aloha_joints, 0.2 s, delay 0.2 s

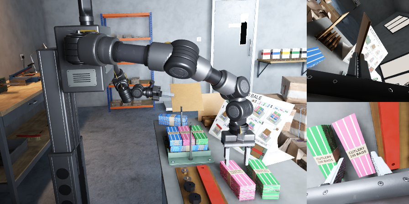R joints 87 24 -127 54 -55 19 39, 637 -355 101, 0 0 -100, -100 4 0, 62. L joints 10 46 -76 132 71 -28 -131, 459 255 217, 98 -10 -15, 2 -76 65, 3. Torso joints 911. Base. Camera 308 -1191 583, 2 96 -27, 100 -4 -3
[0.180, 0.809, -1.328, 2.306, 1.243, -0.481, -2.292, 0.03, 1.514, 0.421, -2.225, 0.943, -0.963, 0.329, 0.682, 0.56, 0.911, 0.000, 0.000, 0.000]

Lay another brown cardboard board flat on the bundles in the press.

[-0.038, 0.596, -1.293, 2.413, 1.210, -0.215, -1.851, 0.00, 1.514, 0.420, -2.226, 0.940, -0.963, 0.331, 0.681, 0.56, 0.911, 0.000, 0.000, 0.000]
